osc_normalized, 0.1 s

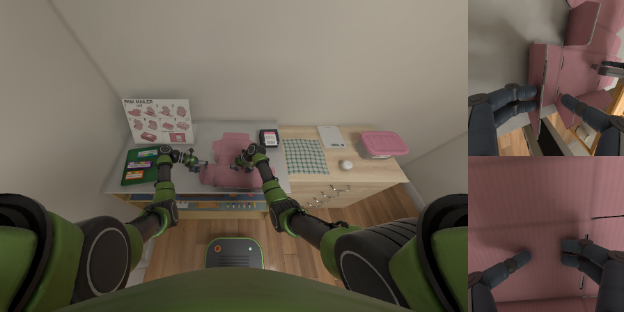R 559 -50 864, 1 -2 -100, -3 -100 2, 40, tips 0 -29 129, 12 28 131, -12 28 131. L 539 185 920, -1 -51 -86, -3 -86 51, 33, tips 0 29 130, 12 -21 128, -12 -20 128. Base. Head 0 57. Camera 98 -1 1754, 54 0 -84, 0 -100 0

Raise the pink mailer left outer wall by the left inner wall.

[0.004, 0.000, -0.003, 0.000, 0.000, 0.000, 0.15, 0.000, 0.000, 0.000, 0.000, 0.000, 0.000, 0.000, 0.000, 0.000, 0.002, -0.013, -0.019, 0.011, 0.003, -0.006, 0.38, 0.000, 0.000, 0.000, 0.000, 0.000, 0.000, 0.000, -0.011, 0.004, 0.000, 0.000, 0.000, 0.000, 0.000]
